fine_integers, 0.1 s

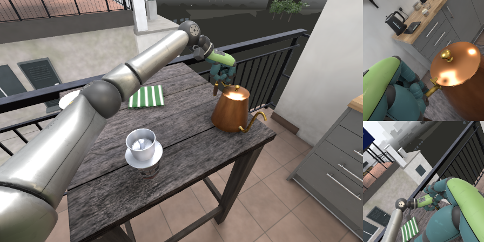R 439 -116 458, 19 94 -30, 98 -21 -5, 96, tips 15 -12 123, 21 106 124, 4 106 125, -13 107 122, -28 104 102. L 711 49 121, 7 -19 -98, -33 92 -20, 0, tips 22 -45 81, 17 -50 125, 6 -43 74, -10 -40 67, -22 -39 60. Camera 129 26 457, 69 23 -69, 32 -95 0
43866,-11613,45751,-16197,-12528,-11434,9600,1492,-1201,12307,2112,10563,12425,393,10632,12533,-1256,10667,12163,-2816,10435,10224,71121,4915,12127,-5336,30406,-3094,0,2156,-4459,8060,1710,-5017,12528,604,-4346,7439,-1020,-3988,6666,-2250,-3861,5960

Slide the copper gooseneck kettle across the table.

43835,-11583,45756,-16208,-12535,-11435,9600,1492,-1200,12307,2112,10562,12425,393,10631,12533,-1256,10666,12164,-2816,10434,10224,69304,7472,12127,-5327,30448,-3097,0,2150,-4451,8053,1793,-4406,12355,595,-4302,7460,-1028,-3908,6728,-2248,-3861,5951
